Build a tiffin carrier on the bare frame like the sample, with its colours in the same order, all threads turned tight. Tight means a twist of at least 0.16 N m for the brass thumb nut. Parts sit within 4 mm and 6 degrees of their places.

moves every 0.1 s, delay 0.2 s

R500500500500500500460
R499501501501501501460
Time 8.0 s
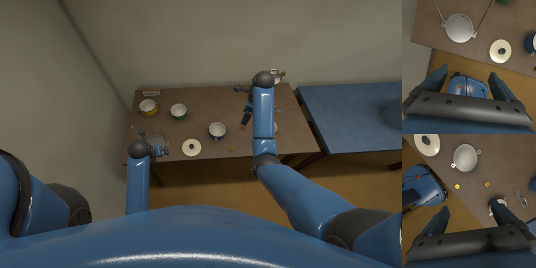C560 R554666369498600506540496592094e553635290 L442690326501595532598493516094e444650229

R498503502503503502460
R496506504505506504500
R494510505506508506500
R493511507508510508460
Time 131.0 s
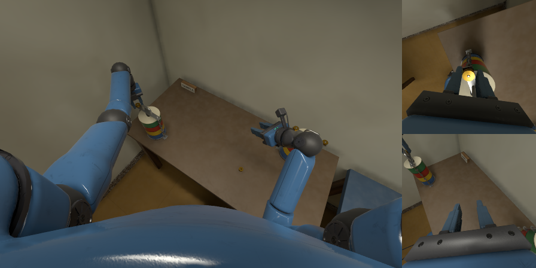C560 R556648340466566567585491552036e551652238 L408681397500600500588500548033e426611320

L500500499500473500500
L500499499500461500500
L500499500500452500500
L500499500500449500500
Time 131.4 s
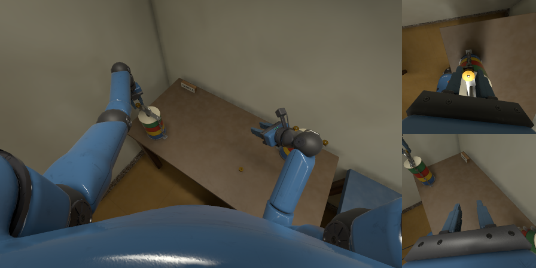C560 R556648340466566567585491552036e551652237 L409681397500600500576500565033e426611320

L500500500500448500500
L500500500500448500500
L500500500500448500500
L500500499500448500500
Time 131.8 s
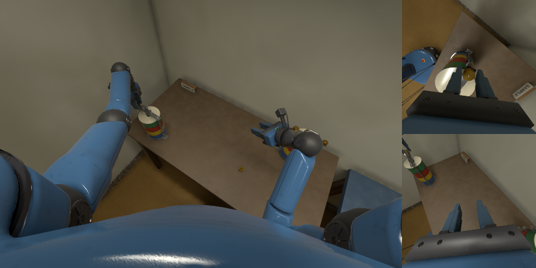C560 R556648340466566567585491552036e551652238 L408681397500600500510500600033e426611320

L500500499500448500500
L500499500500449500500
L500499500500449500500
L500499500500448500500
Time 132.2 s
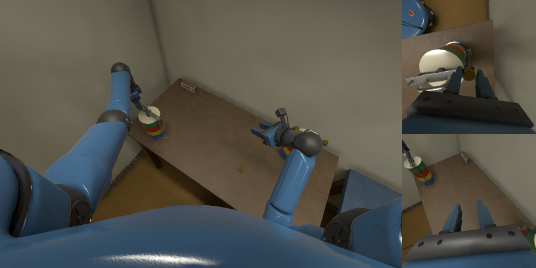C560 R556648340466566567585491552036e551652237 L408681397500600500436500577033e426611320

L500500500499448500500
L500500500499448500500
L500500500500448501500
L500499500500448501500
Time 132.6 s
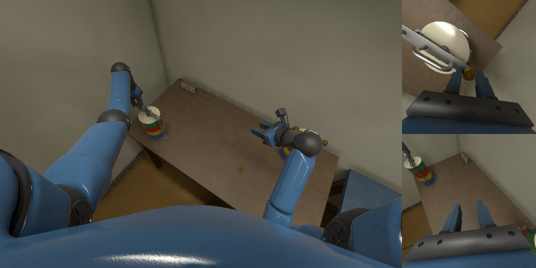C560 R556648340466566567585491552036e551652238 L408681397500600500400500508033e426610320

L500499499500449500500
L500500499501449500500
L500500500501448500500
L500500500500448500500
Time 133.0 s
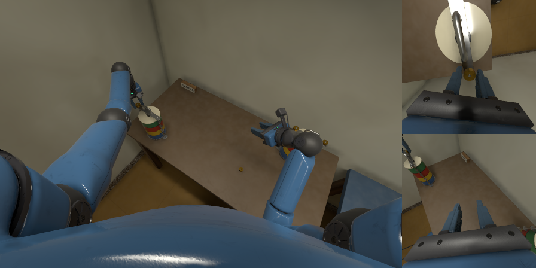C560 R556648340466566567585491552036e551652237 L408681397500600499424499435033e426610320

L500499500500448500500
L500499500500448500500
L500500500500448500500
L500500500500448500500
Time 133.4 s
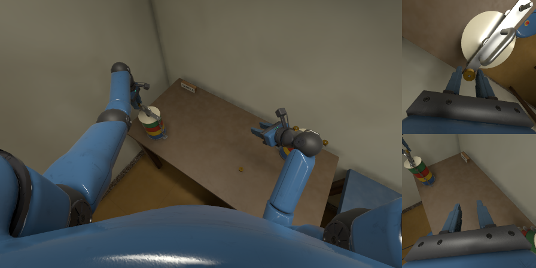C560 R556648340466566567585491552036e551652238 L408681397500600500494500400033e426611320

L500500499500450500500
L500499499500457500500
L500500500500467500500
L500500500500482501500
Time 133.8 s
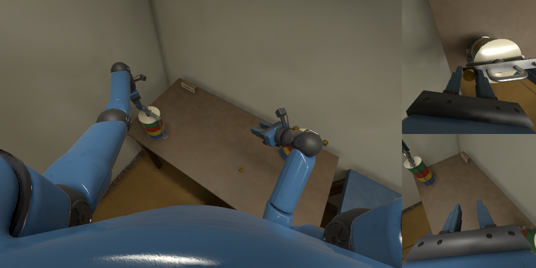C560 R556648340466566567585491552036e551652237 L408681397500600500566500425033e426611320

L500499500500494501500
L500500500500499500500
L500500500500500500467
hold
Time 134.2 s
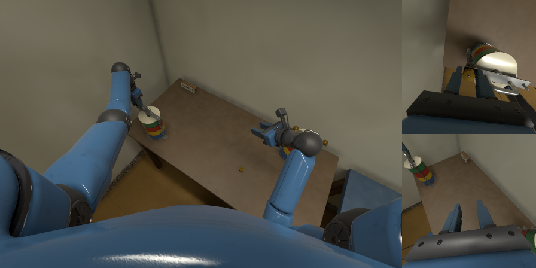C560 R556648340466566567585491552036e551652237 L408681397499600500586500450033e426611320

hold
hold
hold
hold
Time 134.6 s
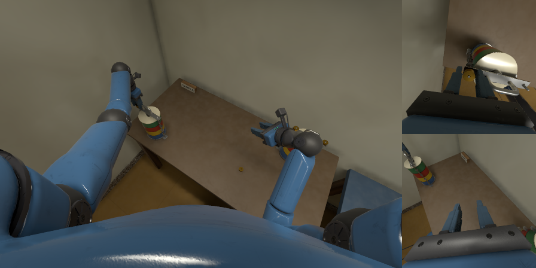C560 R556648340466566567585491552036e551652238 L408681397499600500586500450032e426611320

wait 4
L499499500
hold
hold
L499499500500514500500
L499499500500528500500
L499499500500540500500
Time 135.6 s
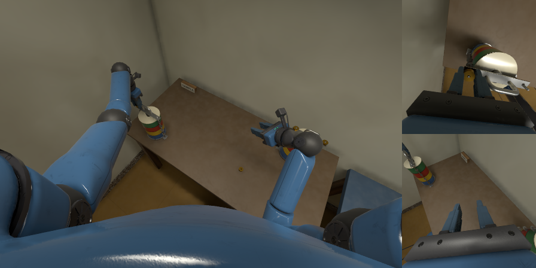C560 R556648340466566567585491552036e551652237 L408681397500600500585500447026e426611320

L499500500500548499500
L499500500500551499500
L499500500500552500500
L499500500500553500500
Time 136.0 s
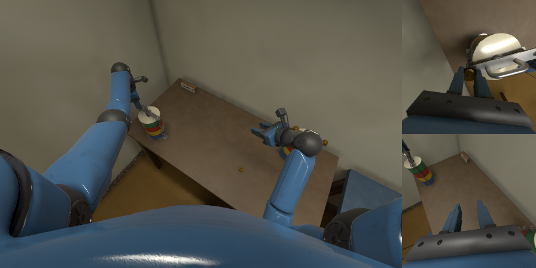C560 R556648340466566567585491552036e551652238 L408681397500600500537500407026e426611320

L499500501500553500500
L499500501500552500500
L499500501500552500500
L499500500500553500500
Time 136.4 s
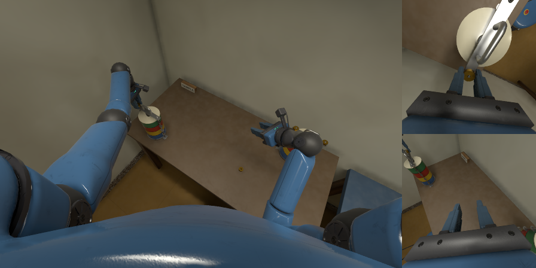C560 R556648340466566567585491552036e551652238 L408681397500600500459500409026e426611320

L499500500500553500500
L499500501500552500500
L499500501500552500500
L500500500500552500500
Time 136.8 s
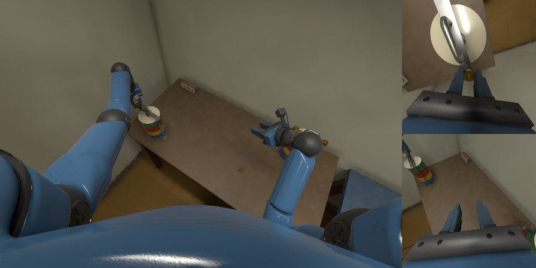C560 R556648340466566567585491552036e551652238 L408681397500600500406500465026e426611320

L500500500500552500500
L500500500500553500500
L500500500500552500500
L500500500500552500500
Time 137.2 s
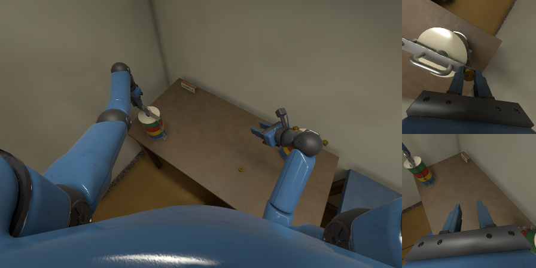C560 R556648340466566567585491552036e551652238 L408681397500600500410500543026e426611320

L500500500500552499500
L500500500499552499500
L500500500500552500500
L501500500500552500500
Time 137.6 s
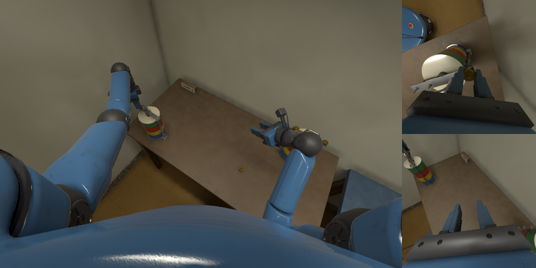C560 R556648340466566567585491552036e551652238 L408681397500600500468500595026e426611320

L501500500500552500500
L501500499500552500500
L501500499500551500500
L500500499500543500500
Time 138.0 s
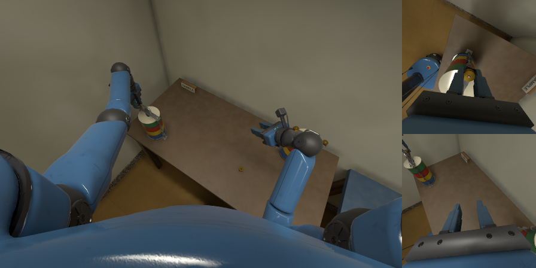C560 R556648340466566567585491552036e551652237 L408681397500600500545500589026e426611320

L500500499500533500510
L500500499500519500507
hold
hold
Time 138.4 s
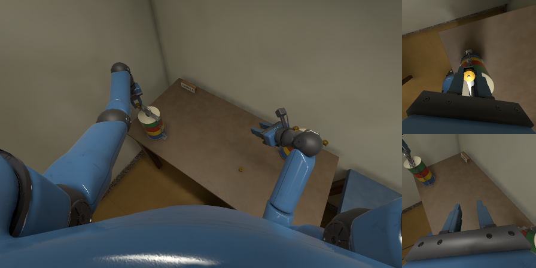C560 R556648340466566567585491552036e551652237 L408681397500600500587500549026e426611320

L500499500500497500500
L500499500500486500500
L500500500500474500500
L500500500500461500500
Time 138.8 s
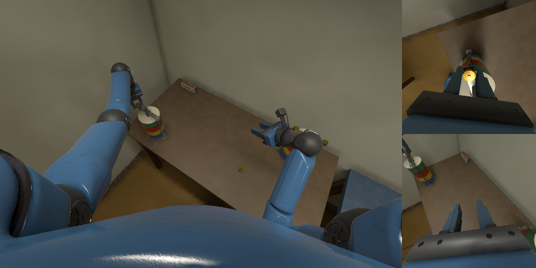C560 R556648340466566567585491552036e551652238 L408681397500600500586500551033e426611320

L500499500500452500500
L500499500500449500500
L500500500500448500500
L500500499500448500500
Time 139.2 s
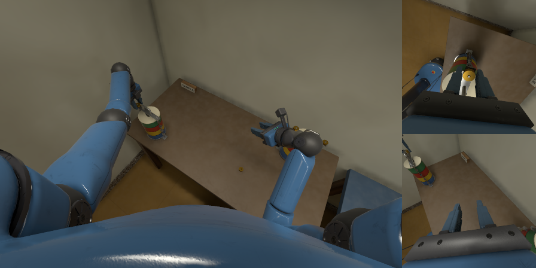C560 R556648340466566567585491552036e551652237 L408681397500600500540500592033e426611320

L500499499500449500500
L500499500500449500500
L500500500500448500500
L500500500500448500500
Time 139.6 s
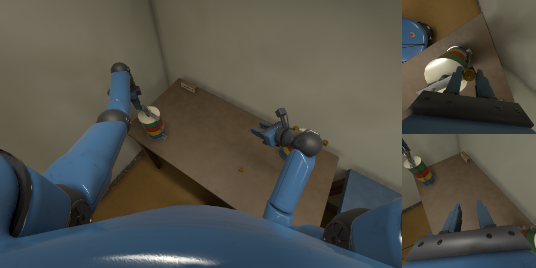C560 R556648340466566567585491552036e551652237 L408681397500600500463500593033e426611320

L500500500500448500500
L500499500500448500500
L500500499500448500500
L500500499500449500500
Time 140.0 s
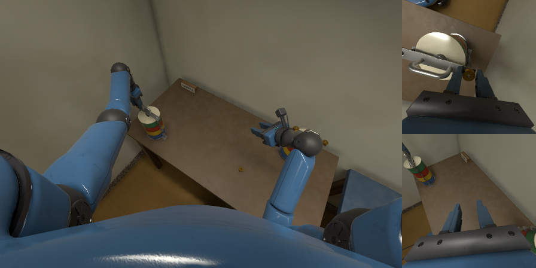C560 R556648340466566567585491552036e551652237 L408681397500600500407500538033e426611320

L500500500500449500500
L500499500500448500500
L500499500500448500500
L500500500500448500500
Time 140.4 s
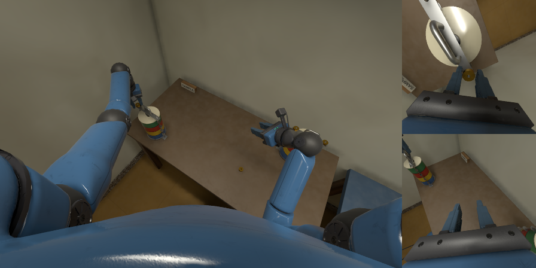C560 R556648340466566567585491552036e551652238 L408681397500600500408500461033e426611320

L500500500500448500500
L500500500500448500500
L500499500500449500500
L500499499500449500500
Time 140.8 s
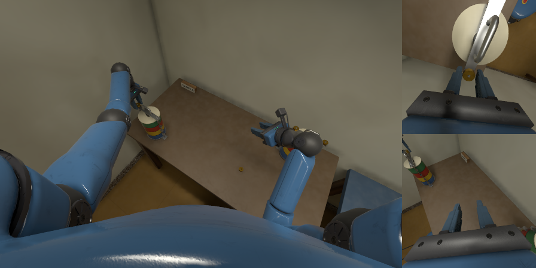C560 R556648340466566567585491552036e551652237 L408681397500600500464500407033e426611320

L500500499500448500500
L500500500500448500500
L500499500500450500500
L500500500500457500500
